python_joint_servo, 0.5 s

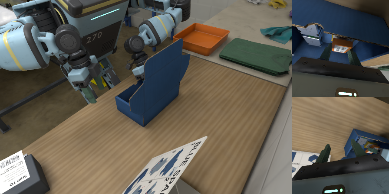R joints 131 72 -95 133 -88 83 -148, 409 -289 162, 18 9 -98, -47 88 -1, 66. L joints 118 6 -104 107 -127 84 -74, 484 -41 60, 54 -1 -84, 2 100 1, 48. Torso joints 389. Base. Camera 877 -552 595, -49 55 -68, 77 64 -4
right.servo_j([2.288, 1.261, -1.650, 2.314, -1.543, 1.455, -2.574])
right.gripper.move(0.066)
left.servo_j([2.054, 0.107, -1.819, 1.868, -2.221, 1.472, -1.299])
left.gripper.move(0.048)
torso.move(0.389)
base.move(0.000, 0.000, 0.000)

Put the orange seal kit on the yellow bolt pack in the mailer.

left.servo_j([2.023, 0.103, -1.849, 1.852, -2.259, 1.451, -1.288])
left.gripper.move(0.062)
